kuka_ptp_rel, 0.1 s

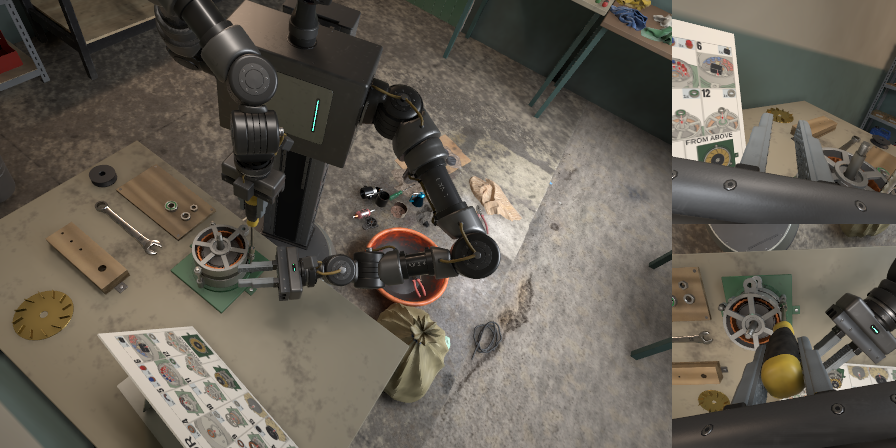R joints 146 -8 -122 106 -34 42 -142, 407 33 304, 1 0 -100, 15 99 0, 29. L joints 72 47 -110 120 27 -3 -117, 510 57 196, 43 -90 1, -90 -43 0, 24. Torso joints 725. Base. Camera 858 215 973, -58 -1 -81, -27 95 18

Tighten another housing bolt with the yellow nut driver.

R: PTP_REL {A1 -0.13, A2 0.08, A3 -0.10, A4 0.19, A5 0.01, A6 -0.25, A7 -0.03}
R: GRIP(0.2)
